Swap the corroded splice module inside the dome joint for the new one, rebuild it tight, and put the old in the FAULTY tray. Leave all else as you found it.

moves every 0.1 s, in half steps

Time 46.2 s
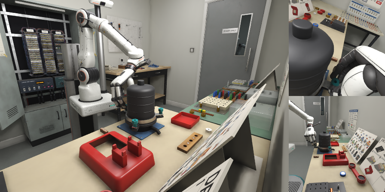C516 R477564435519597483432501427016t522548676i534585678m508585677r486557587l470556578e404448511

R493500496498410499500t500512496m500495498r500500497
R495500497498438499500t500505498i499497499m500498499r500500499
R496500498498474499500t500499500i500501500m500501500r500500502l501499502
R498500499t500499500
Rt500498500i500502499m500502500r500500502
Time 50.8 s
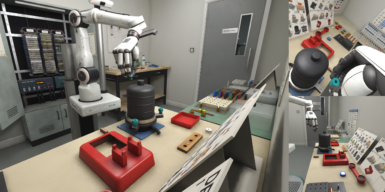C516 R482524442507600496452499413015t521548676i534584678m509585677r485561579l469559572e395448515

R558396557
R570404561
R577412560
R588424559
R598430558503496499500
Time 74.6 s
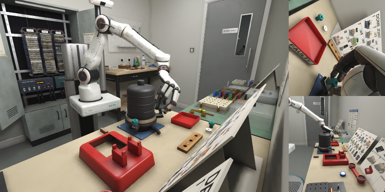C516 R521564426456583464563500422025t522543676i535591678m509589678r486558585l469558576e442460499

R505500491499580502500t499499501i499499500m500499500r500499509l501498509
R501498489499580502500t499502501i499495500m500496500l501498508
R500498491498576504500t499503501
R500498491498572504500t500505500i500495500m500495500
R498500495501552503500t500505500i500499500m499500500
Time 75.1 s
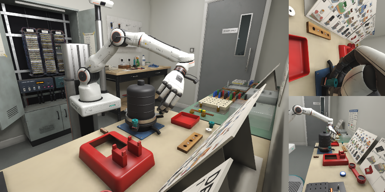C516 R522564426444583507488500401021t521545677i534588678m509588678r486557593l470556585e464480489

Rt500502499i500498499m500499499
Rt501507498i499496499m500496498r499500498l500500498
Rt501511497i499493498m500492497r500500496l500500496
R496500503499480502500t501513496i498491497m499490496r500500496l501501496
R496498507500452500500r500500496l501501496
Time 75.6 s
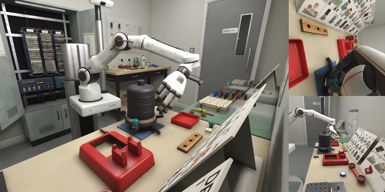C516 R522564426443582510484500401018t521547676i534586678m509587678r486557590l470556581e466482488

R494498511500434500500t501514496m500492497r500500496l501501496
R492498511499426497500r500501496
R492498511499422497500i499492498r500501496l500501497
R490498510499418497500r500501496l500501497
R488498509502418496500
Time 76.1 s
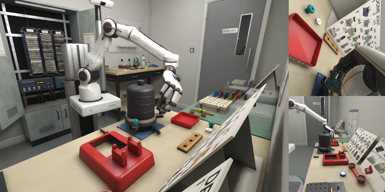C516 R522564426449581471550500414018t522547676i534586678m509586678r486558584l470558576e446462499

R486498508502420496500r499501497l500501497
R485500506502426496500t500511497i499495499m499494498
R488500505502454496500t500504499i500498499m500498499r500500501l500500501
Rt500499500i500501500m500501500
Rt500498500m500501500
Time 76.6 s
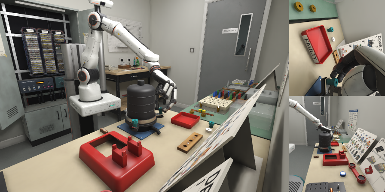C516 R521564426471582450586500449020t522547676i535588678m509588678r486558583l469558575e428453502

R498500499500506500500t500498500i500501500m500501500
R500500496500534500500t500497500i500502500m500502500
R504498493500562500500t500496500i500504500m500504500
R508498493500578500500t500497500
R507498492499582502500m500502500
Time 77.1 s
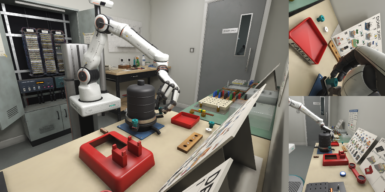C516 R521564426455583466559500419028t522542676i535592678m509592678r486558583l469558575e440459500

R505498491498580504500r500499503l500499502
R505498491498580504500t499505500i499494500m500494500r500499511l501497509
R503498490499576502500
R499498490499574502500i499494500m500494500
R498500492501560503500t500504500i500500499m500499499
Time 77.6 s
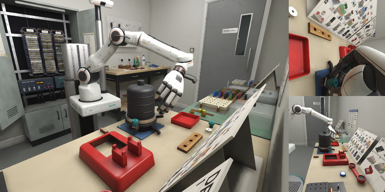C516 R522564426444583501498500400021t521545676i534588679m509588679r486557593l470555584e463478490

R496500498501530503500t501501499i499497499m500498499
R497498501501506503500t502507498i499494498m500496498r499501497l500501498
R497498501t502511497i499491498m500493498r500500496l501500496
R496498503499484502500t501512496m499492497r500500496l501501496
R496496507500458500500t501513496i498491497r500500496l501501496
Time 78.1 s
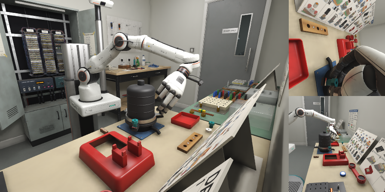C516 R522564426443582510482500402018t521547676i534587678m509586678r486557590l470556581e466482488

R497496510500436500500r500500496l501501496
R494496511499426497500m500495498r500500496
R494496511499422497500r500501496l500501497
R492496511499420497500i499491498r500501496l500501497
R490496510502420496500
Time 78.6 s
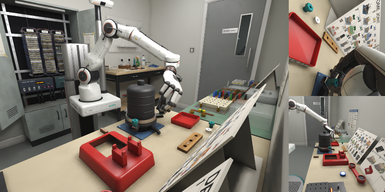C516 R522564426448581473547500412017t522547676i534587678m509585678r486558584l470558576e447463498

R488496509502418496500r499501496l500501497
R487498507502420496500t500510497i499492498r499501498
R490498506502446496500t500504499i499497499m500498499r500501500l500501500
R494498503502478496500t500499500i500501500m500501500r501499502l500499502
Ri500501500m500501500
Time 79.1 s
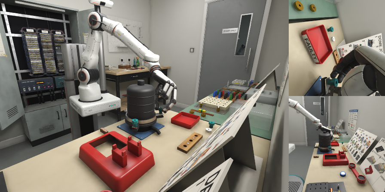C516 R521564426470582450586500449019t522547676i534588679m509586678r486558582l469558574e428453502

R497498501501502498500t500498500i500502500m500502500
R501498498500528500500t500498500i500502500m500502500l501500500
R506498494500558500500t500497500i500503500m500503500
R508498493500576500500t500499500
R507498492499580502500t500499500m500503499r499500503l500499502
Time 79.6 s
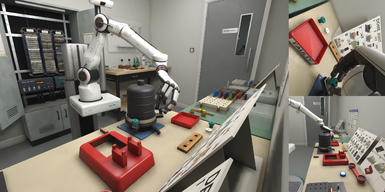C516 R521564426456583465562500422026t521543676i534592679m509590678r487557583l470558575e439458500

R507498492498582504500t500498501m500502500r499498504
R505500491498580504500t500502501i499493499m500495500r499500510l500498509
R501500489499576502500t500503500m500496500
R499498490501574503500t500505500i500493499m500495500
R498498492501564503500t500501500i500499500m500495500
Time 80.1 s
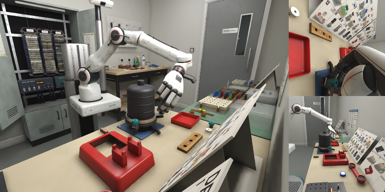C516 R522564426444583503494500400021t521545677i534587678m509587678r486557593l470555584e462477490

R497500496501536503500t500499500m500499500
Rt501505499i499498500m500498499r500500499
Rt501511497i499495498m500496497r500500496l501501497
R496500503499490502500t501515496i499492498m500493497l501501496
R496498507500464500500i499492497r500500496
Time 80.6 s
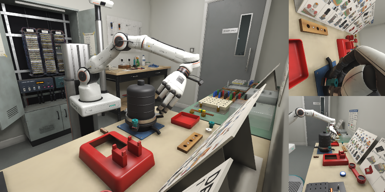C516 R522564426444582511481500402019t521547676i534587678m509587678r486557590l470556582e466483488

R495498509500440500500i499492498m500493497r500500496l501501496
R494498511498428499500r500500496
R492498511499422497500r500501496l501501497
R490498510502418496500t501514496r500501496l500501497
R488498509502418496500
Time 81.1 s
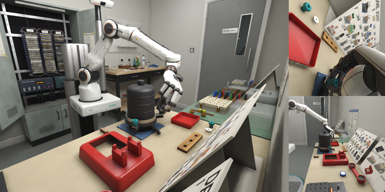C516 R522564426448581474545500410018t522546676i534586678m509586677r486558585l470558577e448463498

R488498509501418498500r500501496l500501497
R487498507502422496500t501513496m499494498
R488500505502442496500t500506498i499496499m500497499r500500499l500500499
R491500504502472496500t500500501i500501500m501500500r500499502l500499502
Rt500499500m500501500
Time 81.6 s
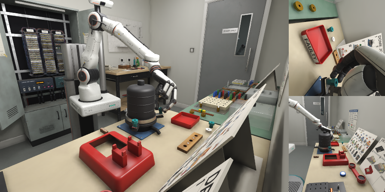C516 R521564426471582450586500449020t522546676i534587678m509587678r486558582l469558574e428453502

R496500500t500498500i500501500m500501500
Rt500498500i500502500m500502500
Rt500496500i500503500m500503500
Rt500497500i500503499m500503499
Rr500500501
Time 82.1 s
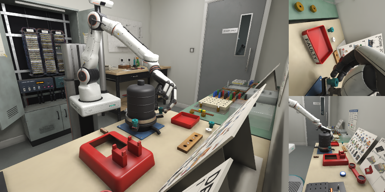C516 R521564426471582451586500449027t522542677i534591678m509591678r486557584l469558576e427453502

Rt500499500i500502500m500501500r500500504l500500502
R498496499r500500506
Ri499501500r500500506l500499502
Ri499500500r499501505l500500502
Rr499500503l500500502
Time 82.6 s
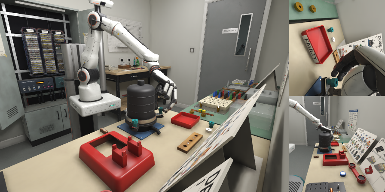C516 R521564426471582451586500449029t521541677i534592678m509592678r486557591l469557578e427453502

Rr500500503l500500502
R498498499500508500500l500500502
R503498495500536500500l501500502
R508498493499562502500l501500502
R510498494499574502500l501500502
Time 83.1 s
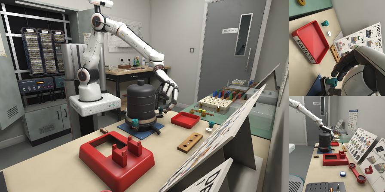C516 R521564426460582460571500429029t521541677i533592678m509592678r486557594l469557582e435456501

R506498494499580502500l500499502
R504500493499584502500
R504500493498580504500t500505500i500495500m500495500l501499502
R503500490498576504500l501499501
R499500490499572502500i500495500m500495500
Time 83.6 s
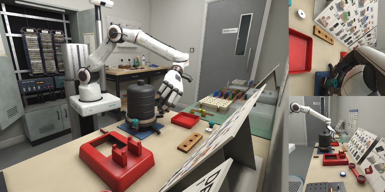C516 R522564426444583497505500400023t522545677i534589678m509588678r486557594l470556584e460474492

R498500492501558503500t500504500i500495500m500495500
R496500498501530503500t500503499i500498499m500499499
R496500503501508503500t501509497i499497498m499497498r499500497l500500497
Rt502514496i499494498m499495497r500500496l501500496
R496498503499484502500t502513496i498492498m499494498r500500496
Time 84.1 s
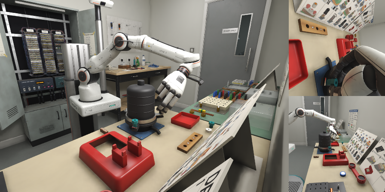C516 R522564426444582512478500402019t521548676i534588678m509587677r486557591l470556582e467483487

R497498505500458500500m500494498r500500496l501501496
R495498509500436500500r500500496
R494498511501426498500r500500496l501501497
R493498510501422498500r500501496l500501497
R490498510499420497500
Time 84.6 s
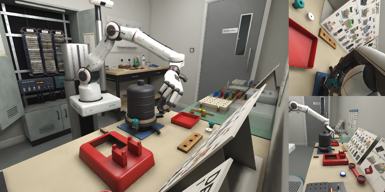C516 R522564426445581481534501406018t522547676i533588678m509585677r486557585l470557577e452466497

R488498509500420496500t500513496r499501496l500501497
R487498507502420496500
R487498507502424496500t500511497i499493498m500497499l500501498
R488498505502446496500t500505499i500497499m500499499r500500501l500500501
R492500502502478496500t500499500i500501500m500501500
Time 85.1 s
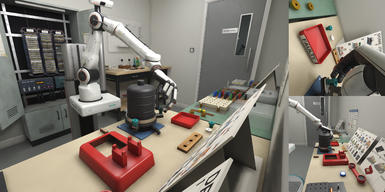C516 R521563426470581451585500447018t522548676i534589678m509586678r486558582l469558574e428453502

Rt500498500
R498500499502504501500t500497500i499501500m500501500
R502498496500528500500t500497500i500502500m500502500
R506498494500558500500i500502500m500503500
R508498493500576500500r500500501l501499501
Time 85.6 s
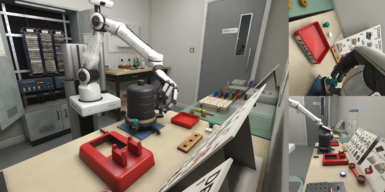C516 R521564426461582458573500432025t522543676i533591678m509589678r486558583l469558575e434456501

R507498492499580502500t500499500m500503500r500499503l501498504
R505498491499582502500t500498500r500498504l501498506
R503498490499580502500t499503501i500494500m500496501r500500509l500499508
R501498489498578504500
R500500491500572504500i500494500m500495500
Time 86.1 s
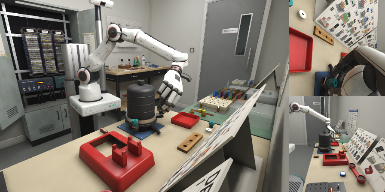C516 R522564426444583496507500400022t521544677i534588679m509588679r486557592l469556584e459473493

R499500493501562503500t501500500i500498500m500494500
R497500496501536503500t501502499i500497499m500498499
Rt501508498i499495498m500496498r500500499l501500499
Rt501514497i499493498m500494497r500500496l501500496
R496498503500490500500t501516495i499491497m500492496
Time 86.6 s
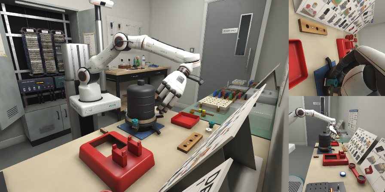C516 R522564425444582513478500402019t521546677i534587678m509586678r486557593l470556584e467484487

R497498505500464500500t501515496r500500496l501501496
R495498509500440500500r500500496l501501496
R494498511498428499500i498492498r500500496
R492498511499422497500r500501496l500501497
R492498511501420498500r499501496l500501497
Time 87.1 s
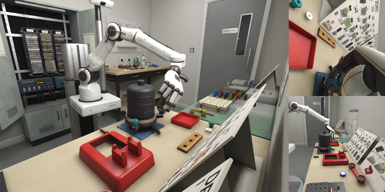C516 R522564426445581482531500405018t522546677i534586678m509585678r486557585l470557577e452467496

R488498509502420496500
R486498508502420496500r499501496l500501497
R485498506502420496500m499493498
R488500505502440496500t500507498i499496499m500497499r500500499l500500499
R492500502502472496500t499500500i500500499m500501500r500499502l500499502
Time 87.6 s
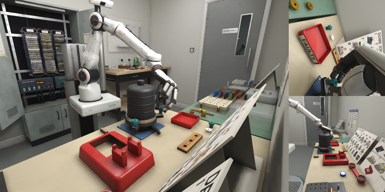C516 R521563426469582451585500447018t522546677i534587679m509586678r486558581l469559574e429453502

R496500500t500498500i500501500
Rt500498500i500501500m500501499
R499498497500522500500t500498500i500502500m500502500l501500500
R504498493500554500500t500497500i500503500m500503500
R508498493499574502500t500497500i499504499m500505500r500499503l501499503
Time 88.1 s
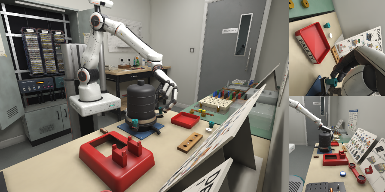C516 R521564426463582457575500434025t521543677i534590678m509589678r486557583l469558575e433455501

R507498492499580502500m500503500l501497504
R507498492499580502500m500502500r500501506l501497505
R505498491499582502500t500505500i500496500m500496500r500501508l501499507
R502500492498576504500t500506500i500496500m500495500
R499500490498574504500i500496500m500495500
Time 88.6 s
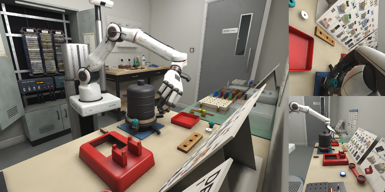C516 R522564426444583495510500400024t521544677i533590678m509589678r486557592l470555584e458472493

R498498492499566502500t500500499i500496500m500495500
R498498495501542503500t500503499i500499500m500499499
R498500499501514503500t501509498i500497499m500498499r500500497l500501497
Rt502515496i499495498m500495497r500500496l501500496
R496498503499492502500t502512497r500500496l501501496
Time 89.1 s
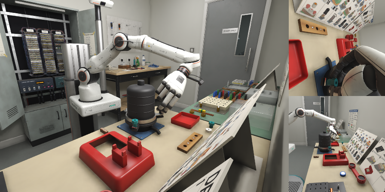C516 R522564426444582513478500402019t521548676i534589678m509587678r486557591l470556582e467484487

R496498503500468500500t501511497i499494498m499494498r500500496l501501496
R496496507500444500500r500500496l501501496
R494496511500430500500t501513497i499494499r500501496
R494498511499424497500t501513496i499493498m500494498r500501496l500501497
R493498510500420496500r500501496l500501497
